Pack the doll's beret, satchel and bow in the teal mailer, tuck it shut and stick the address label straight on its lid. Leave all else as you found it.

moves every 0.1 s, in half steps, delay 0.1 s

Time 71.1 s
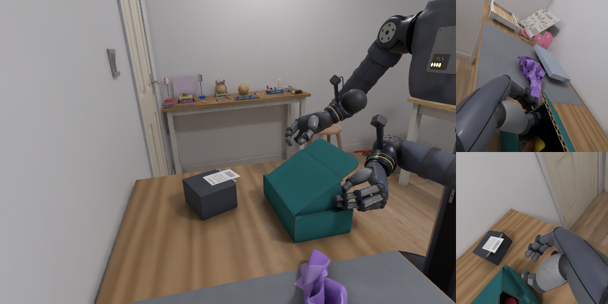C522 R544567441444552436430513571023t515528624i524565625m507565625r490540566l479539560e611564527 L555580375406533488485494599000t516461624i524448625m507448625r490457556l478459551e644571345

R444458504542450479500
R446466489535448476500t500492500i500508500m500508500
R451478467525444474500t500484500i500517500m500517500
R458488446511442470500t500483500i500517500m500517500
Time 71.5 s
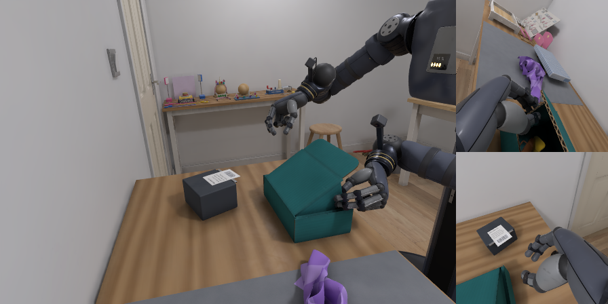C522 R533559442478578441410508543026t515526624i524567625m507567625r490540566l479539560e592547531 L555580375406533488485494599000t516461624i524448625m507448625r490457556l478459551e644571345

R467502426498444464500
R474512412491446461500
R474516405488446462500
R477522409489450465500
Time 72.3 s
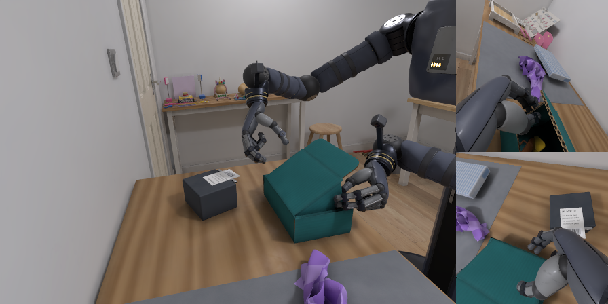C522 R524563409560566454420551469060t515509624i524584625m507584625r490540566l479539560e569538496 L555580375406533488485494599000t516461624i524448625m507448625r490457556l478459551e644571345

R495546461506482492500
R498536471504488495500
R499518487503494499500
Lt498481492i498506498
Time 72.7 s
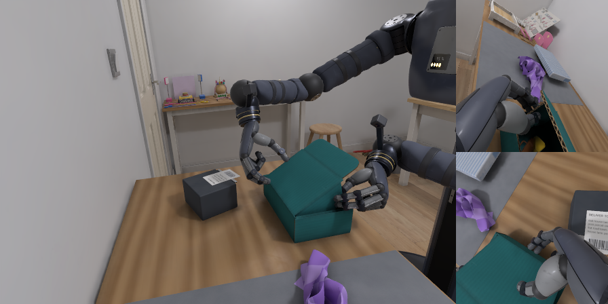C522 R524572401571562466429558460060t515509624i524584625m507584625r490540566l479539560e567535480 L555580375406533488485494599000t516461624i524448625m507448625r490457556l478459551e644571345

hold
hold
hold
R507512494
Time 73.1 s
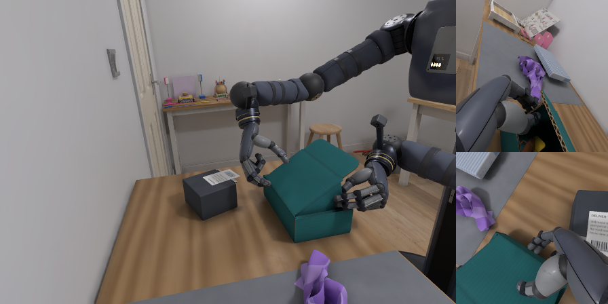C522 R524573401571562467430558459060t515509624i524584625m507584625r490540566l479539560e567535480 L555580375406533488485494599000t516461624i523448625m507448625r490457556l478459551e644571345

R513524490500498500500 Lt499486494i499505498m499510494
R513528490 Lt499495498i500502499m500504498e507504505
R511524494 L502502501t500501500i500499500m500499500
R510520498 Lt500502500i500497500m500498500
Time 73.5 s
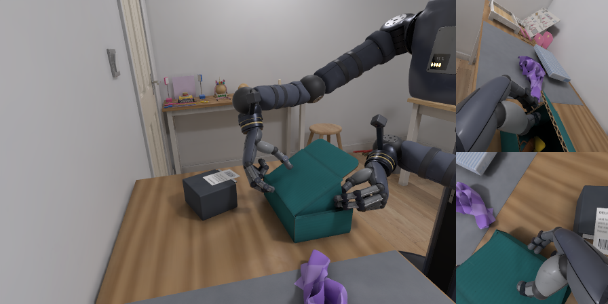C522 R526577399571562467430558459060t515509624i524584625m507584625r490540566l479539560e568537479 L554580375406533488485494599000t516462624i524448625m507448625r490457556l478459551e645571346

R509516500 Lt500503500i500496500m500497500
R504508500 Lt500504500i500496500m500497499
Rt500501500 Lt500508500i500490500m499488499r500500503l500500503
Lm499490500r500501503l500501503
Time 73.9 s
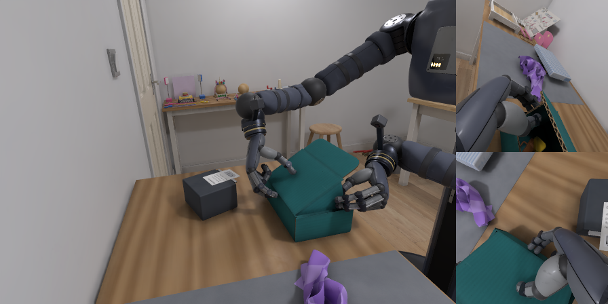C522 R527580399571562467430558459061t516508624i524584625m507584625r490540566l479539560e569539480 L555580375407534488485494599006t516465624i524444625m507444625r490457556l478459551e645571346

Lt499504501r500502507l501502506
Rt499502500 L502498501i500498501m500499501r500501503l500501503e507506505
Rt499503500 L518492504r500500502e523512512
R502502501500500500500 L535488509500498500500r500500502l500500502e538516517
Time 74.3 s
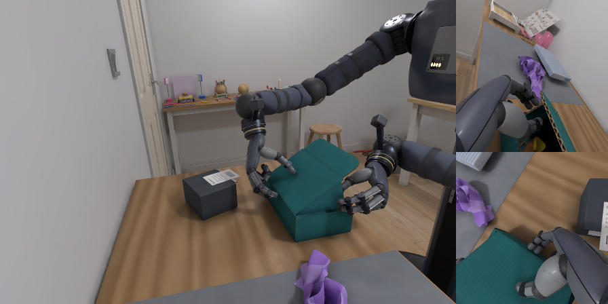C522 R527580399571562467430558459061t516508624i524584625m507584625r490540566l479539560e569539479 L555580375407534488485494599022t515471625i524435625m507434625r490459562l478460556e646572346

L543486511e544518519
Rt498503500 L546486509499502497500t500494500i500505500m500505500r500501504l501501503e548516515
R501502498 L548484501492514488500i500506500m500506500e561510496
Rt498503500 L545484496484528477500t500494500i500506500m500506500e571500479
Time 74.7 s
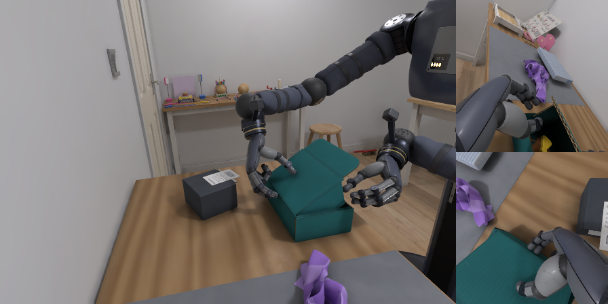C522 R527580399571562467430559459061t516508624i524584625m507584625r490540566l479539560e569539479 L564577377407535488485494599019t515470625i524436626m507436626r490459564l478461558e655576350

L540484494480538471500t500494500i500507500m500506500e561490461
Rt498504500 L534482498480542467500t500494500i500506500m500506500e534478443
L524480506478544466500t500494499i500507499m500506499e504472441
L514478517476544465500t500497499i500503499m499502499e483472449
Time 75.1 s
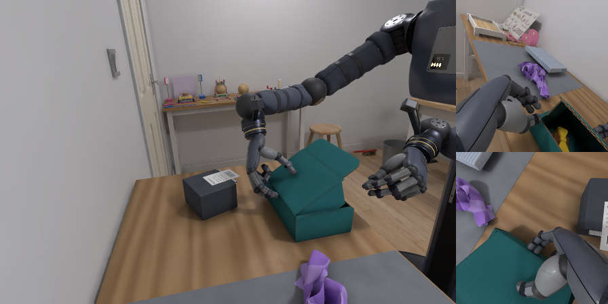C522 R528580399571562468430559459060t515509624i524584625m507584625r490540566l479539560e569539479 L573574377416554506512508599003t515462625i524445626m507444626r490460566l479461559e667573342

L508476527477544463500t501492497i499505498m499504498r500500499l500500499e465478465
L502474534479544464500t501486495i498507498m499507497r500500497l501500498e449482477
L499472537478544466500t502479491i497511496m499510495l501500497
L496470540476546465500t502488495i498507497m500505497r500500497l501499497
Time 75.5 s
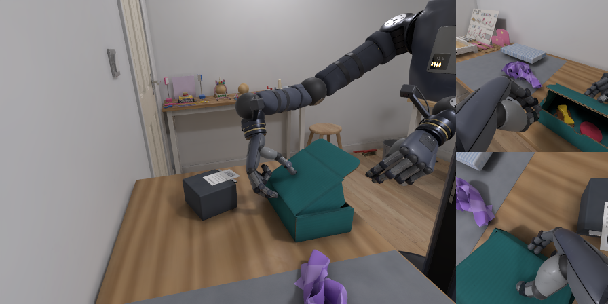C522 R527580399571562467430559459060t515509624i524584625m507584625r490540566l479539560e569539479 L576570383438576520548516586000t515457623i524449625m506449624r490460565l479461558e660568334

Rt498504500 L495472541477546463500t501497499i499502499m500501500r500500497
L494472543479544464500t501500500i500501499m501500500r500500497l500500498
L494472543479544464500i500501500m500500501r500499497l500500498e404474525
L491474544479544464500r500499499l500499499e390450510
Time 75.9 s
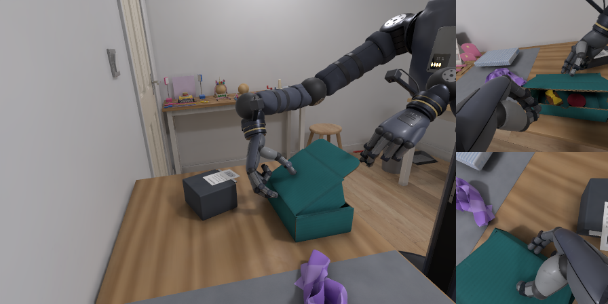C522 R527580399571562467430559459060t515509624i524584625m507584625r490540566l479539560e569539479 L577564392468592521578512562000t515457623i524449625m506448625r490460561l479460555e642565336

L489478545481540468500e384414486
L486482542482536472500i499502499m500501499e395402484
L482484540484532473500e416420507
L478486545485532474500i499502499e427432522
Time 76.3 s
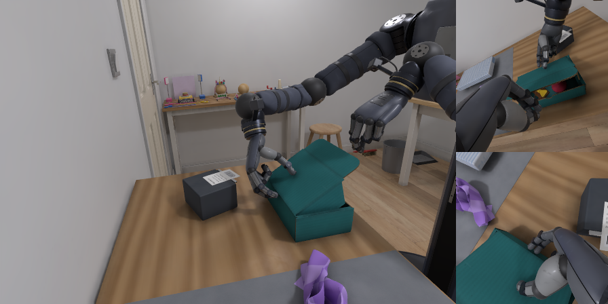C522 R527580399571562467430559459060t515509624i524584625m507584625r490540566l479539560e569539479 L575559401497599511594499534000t515457624i524449626m506448625r490459560l479460554e618549336

L481490538489524480500e448448519
Le477474507
L499500502501502498500l500500501
hold
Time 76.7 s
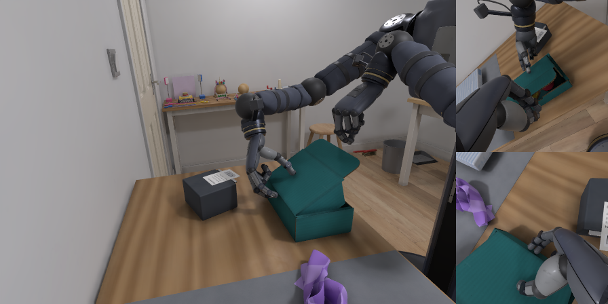C522 R527580399571562467430559459059t515510624i524584625m507584625r490540566l479539560e569539479 L572557408513599502597487519000t515457624i524449625m506448625r490459560l479460554e607538339

hold
L493514501498500504500e501492492
L485528500499500506500e503486484
Rt498502500 L486530498499500508500e505494485
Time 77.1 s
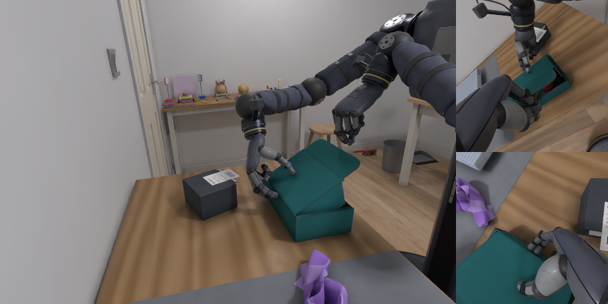C522 R527580399571562467430559459059t515510624i524584625m507584625r490540566l479539560e569539479 L572558408512599502598488518000t515457624i524449625m506448625r490459560l478460555e607537339

L490528498499500513500e509504491
L496526500497500516500
Rt499499500 L498526499496500520500t500497499
Rm499499500 L498530499497498523500
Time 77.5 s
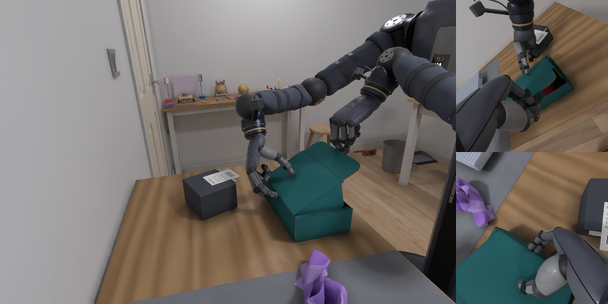C522 R527580399571562467430558459057t514512624i524584625m507585625r490540566l479539560e569539479 L570564408502600500598498518000t515458624i523449625m506452623r490459560l478460555e608537336

Rt501498500 L497532497497498523500
Rt501498500m499496501 L497532497497500523500
Ri499499500m499495501 L496534498497500523500
Rt501499500i499498500m499493501 L496534498496500520500t500496499m500495502e521524496
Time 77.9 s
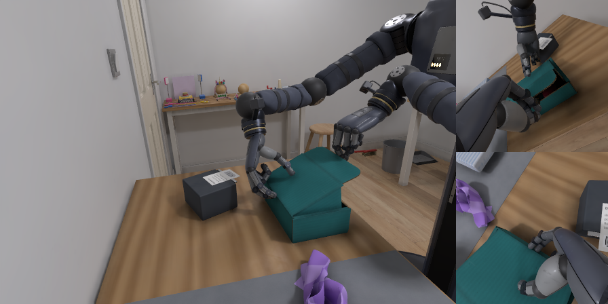C522 R527580399570563467429557459062t514511624i524586625m507589625r490540566l479539560e569539480 L570570408485599497597516518000t515459624i523449625m506454623r490459560l478460555e612541335

Rt501499500m499492500 L493532495496500518500e523524497
Rm499491500 L487532494497498516500e517518497
Ri500497501m499489500 L482532492498498514500t500496498m500492503
Ri499496501 L477530492497500512500m500491504
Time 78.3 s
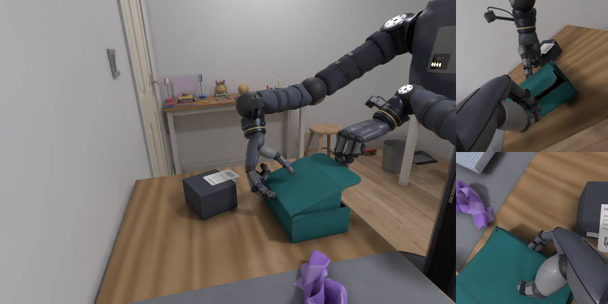C522 R526580399570563466429557459064t515510624i524586625m507590626r490540566l479539560e569539480 L570576409470595494594531517000t516460624i523449625m505457621r490459560l478460555e615545335

R509508500m498486499 L476528494497500512500
Ri499494500m498484499 L474526495496498518500
Rm499483498 L471522496496498524500t500496499
Ri499493500m499481498 L469514497496500524500
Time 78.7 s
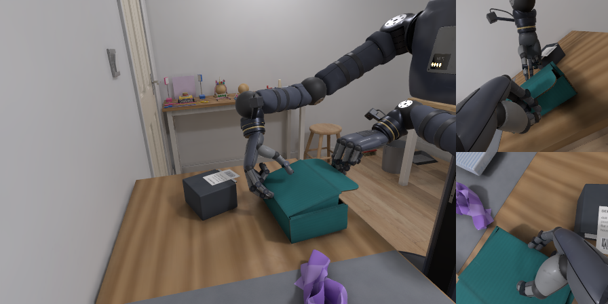C522 R525579399569564466428556459065t515509624i524587626m506592626r490540566l479539560e569539480 L567581408459591492589542517000t516460624i523450625m505461618r490459560l478460555e617548336

Rm499483498 L471506496497500523500m500489505e497498501
Rm500486498 L471496496498500519500
Rt498503500i500502499 L472494494499500513500
Rt498505500i500503500 L475496493499500506500
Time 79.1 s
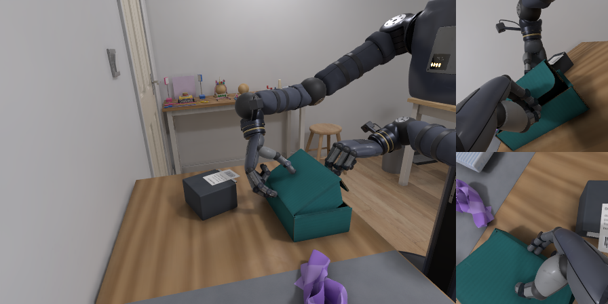C522 R527580399571563467430558459060t517506624i523581626m505582626r490540566l479539560e569539479 L561582408444582489581557515000t517459624i523449625m505456621r490459560l478460555e617549336

Rt497505500i500503500m500492498 L478496495500500504500
Rm500494498 L484496497
Rt497506500m500495498 L492496499499500502500
Rm500496499 Lt500494498i499503499m500495503r500500501
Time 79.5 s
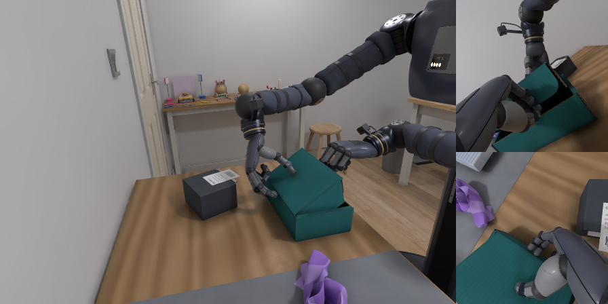C522 R527580399571562467430558459059t516507624i523584626m506579625r490540566l479539560e569539479 L557582407441580489579560515000t516459624i523449625m505455621r490459560l478460555e617548336

Rt497506500m500497499
Rt496504500i500503500m501500500
R504508500m500501500 Lm501495503
R503514499m500502500 Lr500500501
R503520499t496503500m500503500 L495498496t499493498l501501501
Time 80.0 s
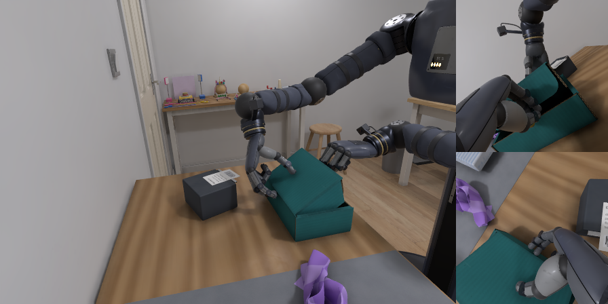C522 R527580399571562467430559459061t516508624i523586626m506580624r490540566l479539560e569538479 L557582407441580489579560514000t516459624i523450625m505455621r490459561l478460555e617548336

R504526500t495504500m500505501
R504530500 L494496493
R507532499t493508500m500503501 L497492492
R507530499t490510500 L501486492501498498500
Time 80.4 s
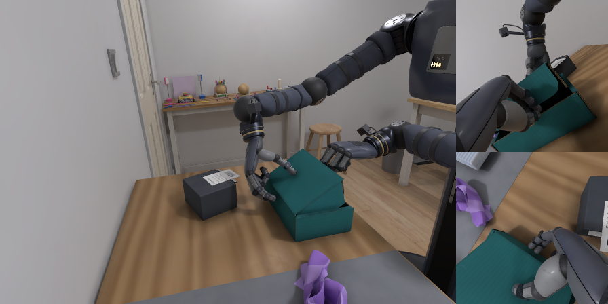C522 R526582399572561467431559459069t521502624i523586626m506585625r490540566l479539560e569538478 L557582407441580489579560514000t516458624i523450625m505455621r491459562l479461556e617548336

R507530499t488513500m500501500 L507480494502498495500
R506530501t486517500 L512472497502500490500t500492497i500502499m501495502
R508532501t484520500 L512466497504500486500t500491497i500502499m500496502r499500499l500500499
R508532501t483522499 L504464495505498483500t500490497i499502499m500497502l500499499e489480491
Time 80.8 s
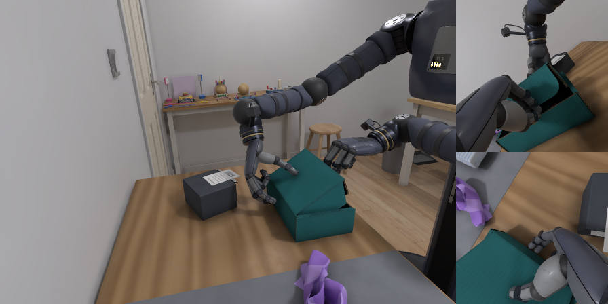C522 R526584399573560467432560459075t524497624i523586626m506586626r490540566l479539560e569538476 L561580406448585490583553515000t516459624i523452624m506455621r490459562l479461556e618548335

R508534501t482525499 L495466491505498478500t501488496r500499499e484474493
R508536501t481527498 L480470487505498474500t501487495i499501499m500498501r500499499l500499499
Rt480529498 L467474485506498472500t501486495i499502500m500499501r500499499l500500499
Rt478530497 L455482482508498473500t501493498i501498501m501495503r500499497l500499498
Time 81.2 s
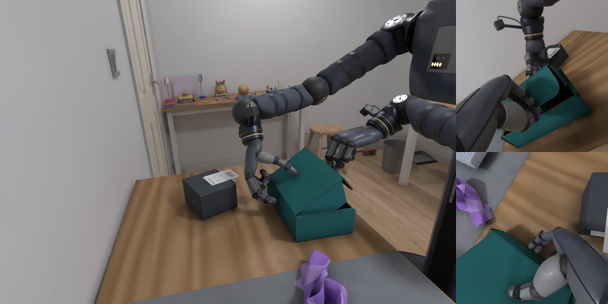C522 R527584399574559467432561459069t521503624i523586626m506586625r490540566l479539560e569538475 L562576405465593493592536517000t515459624i523452624m505455621r490458560l478459555e616544333

R501518498t487519496 L462502487507500470500t499498500i500501500m501495503l500500498
Rt492515497 L471512492504500476500t499499499m500495502r500500499l501500500
R498510505t494514498 L478518495504500482500t499498499m500496502r500501501
Rt495512498 L485526494503500488500r500501502
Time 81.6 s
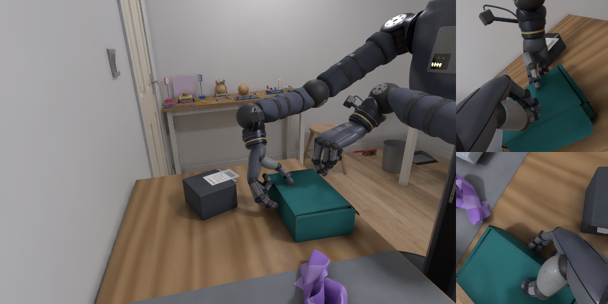C522 R528587398572561468431559459058t508514623i523586626m506586625r490540566l479539560e570540477 L555577403484599497597517518000t516457624i524448626m506452623r490458558l479459553e613540332

R496512505t496510499 L490530493502500490500i500502499
Rt497509499 L496526494l500500501e502500496
Rt497509499 L500518496m500499500
Rt498507499 L501518494t500490496i498505498m500503498
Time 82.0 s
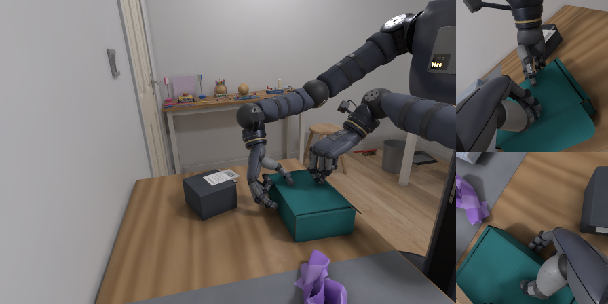C522 R528587398572562467430559459058t510513624i523586626m506586625r490540566l479539560e570541477 L554581402489599498598511518000t516457624i524449625m506449624r490459560l479459554e613540332

Rt498505500 L499522493t501483492i497510496m499507496r500500499l500500499
Rt498504500 L497520492t502481491i497511495m499508496r500499498l500500498
Rt499502500 Lt501482492r500499497l500499498
Rt499501500 Li497510496l500499498
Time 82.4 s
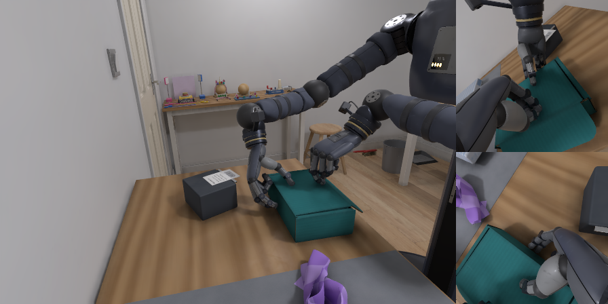C522 R528587399571562467430559459058t512513624i523586626m506586625r490540566l479539560e570541477 L554581402489599499598511518000t516454622i525450625m504452623r490458559l478459553e614540331

Rt499501500 Lr499499498l500499498
R499506497t499500500 L502514496
Rt500499500 L513500499498502499500
Rt500499500 L528486506497506503500i496509496m501506497
Rt500499500 L543474511498506505500t502484493
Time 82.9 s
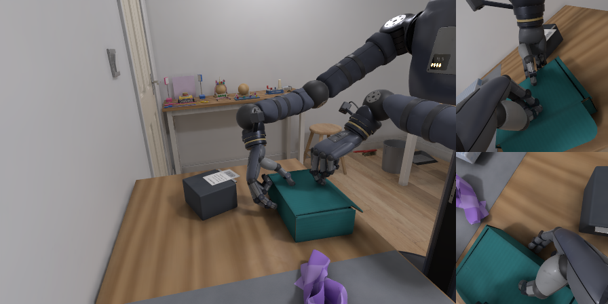C522 R527588399571562467430559459061t513511624i523586626m506586625r490540566l479539560e571541477 L555581401489599498598511518000t515452622i525450625m504452623r490457556l478458551e614540331

Rt501500500 L555472514499504506500
L569482517e507506499
L577490519498502504500
Rt501499500 L570488516499500502500
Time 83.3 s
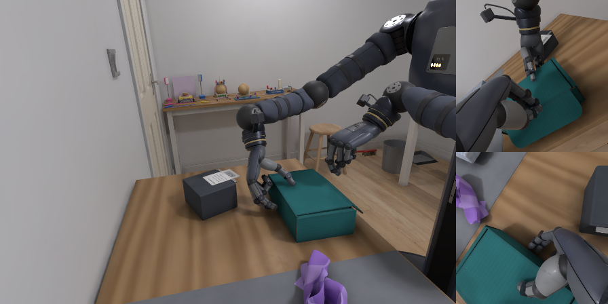C522 R528588399571562468430559459063t514509624i523586626m506586625r490540566l479539560e571541477 L566576404485599498598516514000t516452622i525450625m505452623r490457556l478458551e616541330

R500500500t501500500i500498500m500498500 L554486511501500498500t501488495i496508497m500504498r500499498l500500499
R502494501t501505500 L530492507t500497498i498504499m500500501l500499498
R504486502500502500500t501508500i500497500m500496499r500500498l500500498 Lt499503501i499501500m500497502
R505484502500504500500t500501500i500499500m500499500r501500500l500499500 Lt499503500r500501502l501501502
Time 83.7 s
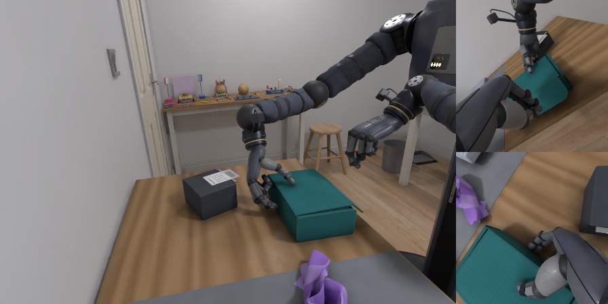C522 R528588399571562467430559459061t515509624i523585626m506585626r490540566l479539560e571541478 L578574407484599498598516514000t516452622i525449626m505452624r490457555l478458550e617544331

R505484502t500498500r500500501l500500501 Lr500501504l501502503
R505484502500502500500t500496500r500500501l500500501 L500500500r500501504l501502504
R504482500500504500500t500497500 Lr500501503
R504482500t500499500 Lm500498501
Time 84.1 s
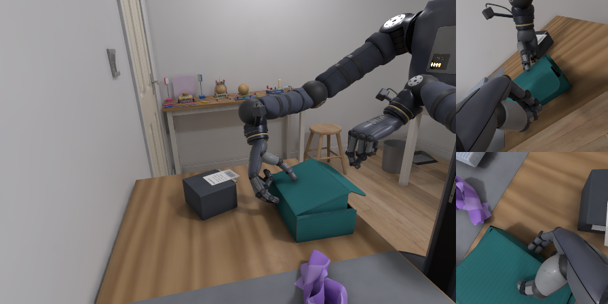C522 R529584399570562466429558460059t515510624i523584626m506584625r490540566l478539560e571541481 L578574407484599498598516514000t516455622i525449626m505451624r490458558l478459553e617544332

R505484502500502500500 Ll501500501
R504490502 Lt499501500r500500501
Re496494505 Lm499497501
hold
